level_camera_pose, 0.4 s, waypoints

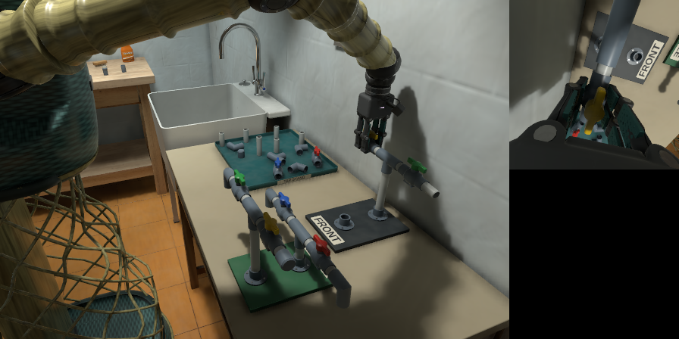R 319 442 952, -1 100 4, -94 0 -35, 33. Base. Camera 653, -1 48 88, 100 2 0
R580610488499600504406500465033 B500500500

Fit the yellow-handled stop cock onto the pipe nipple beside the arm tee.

R580611488501600499406500465048
